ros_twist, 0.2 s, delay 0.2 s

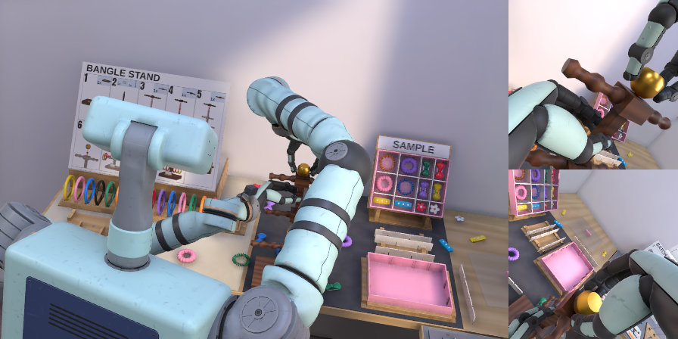R 609 -99 1064, 0 0 -100, 45 -89 0, 29, tips 12 18 104, 18 60 105, 3 59 105. L 606 -95 990, 44 -89 -11, -90 -44 -1, 7, tips 13 -28 104, 18 -48 105, 8 -48 105. Base. Camera -542 -430 1801, 79 31 -53, 41 -91 9

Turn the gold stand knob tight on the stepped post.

right_twist: {linear: {x: -0.002, y: 0.002, z: -0.001}, angular: {x: 0.02, y: -0.01, z: 2.15}}
right_gripper: {position: 0.031}
right_thumb: {thumb_x: 0.000, thumb_y: 0.000, thumb_z: 0.000}
right_index: {index_x: 0.000, index_y: 0.000, index_z: 0.000}
right_middle: {middle_x: 0.000, middle_y: 0.000, middle_z: 0.000}
left_twist: {linear: {x: 0.000, y: -0.004, z: 0.000}, angular: {x: 0.00, y: 0.00, z: 0.00}}
left_gripper: {position: 0.000}
left_thumb: {thumb_x: 0.000, thumb_y: 0.000, thumb_z: 0.000}
left_index: {index_x: 0.000, index_y: 0.000, index_z: 0.000}
left_middle: {middle_x: 0.000, middle_y: 0.000, middle_z: 0.000}
cmd_vel: {linear: {x: 0.000, y: 0.000}, angular: {z: 0.00}}
